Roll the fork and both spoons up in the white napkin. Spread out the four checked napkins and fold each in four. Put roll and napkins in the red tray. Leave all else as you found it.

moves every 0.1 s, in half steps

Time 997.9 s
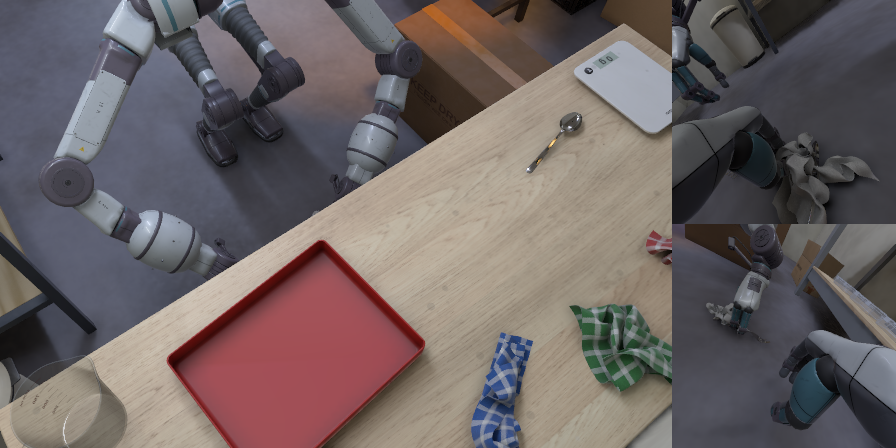C561 R444918432500600500598500519044t521526653i530590654m506590654e336790442 L481945488499600500581501559000t521443649i529427654m506420652e545836590

hold
L502508502
L500510504t504478490m500505499
hold
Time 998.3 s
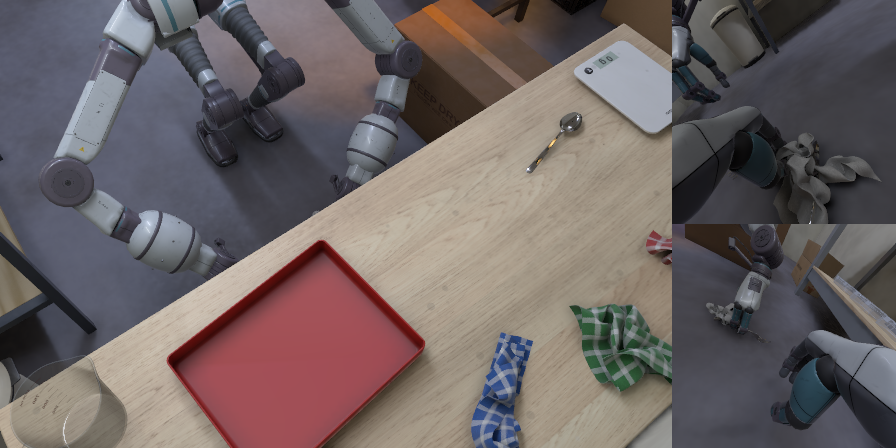C561 R444918432500600500598500519044t521526653i530590654m506590654e336790442 L481945487499600500581501559000t522444650i531428654m506420652e545837590

Li498521492
hold
Lt504477489i498522491
Lm501505498
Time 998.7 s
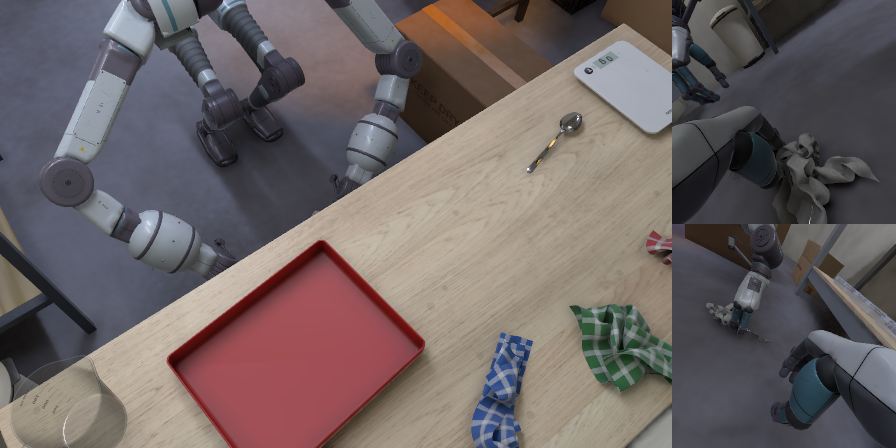C561 R444918432500600500598500519044t521526653i530590654m506590654e336790442 L481945488499600500581501559000t520444650i528428654m506421653e545836590

hold
hold
hold
hold
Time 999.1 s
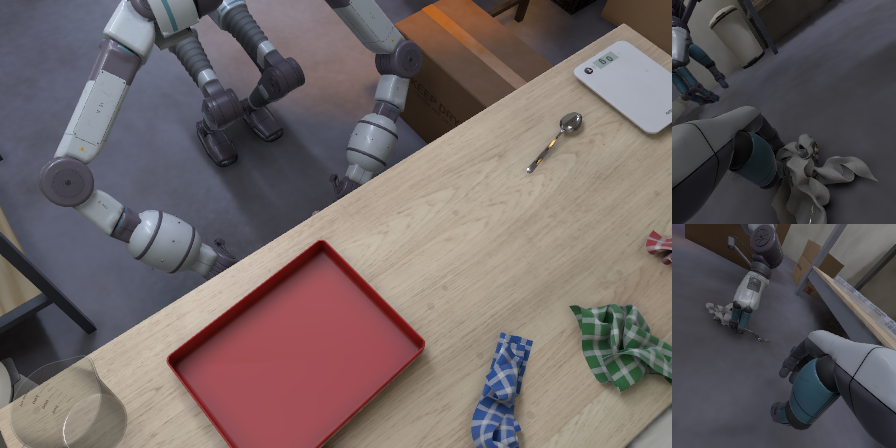C561 R444918432500600500598500519044t521526653i530590654m506590654e336790442 L481945488499600500581501559000t520444650i528428654m506421652e545836590

hold
hold
hold
hold
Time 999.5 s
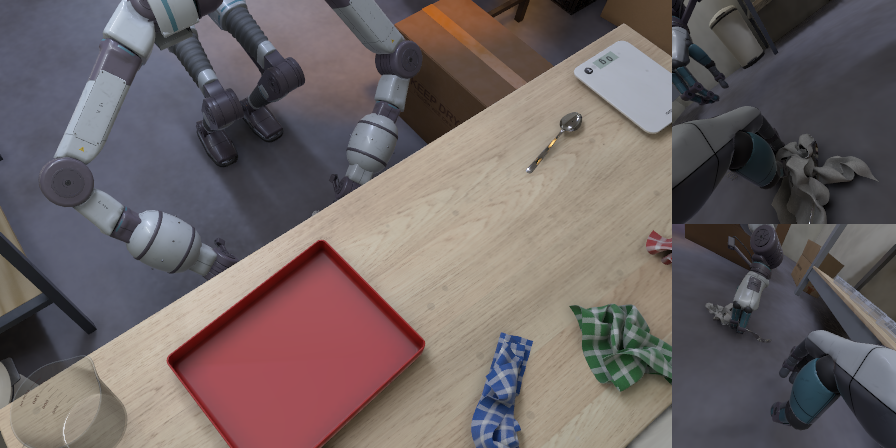C561 R444918432500600500598500519044t521526653i530590654m506590654e336790442 L481945488499600500581501559000t520444650i528428654m506421652e545836590

hold
hold
hold
hold
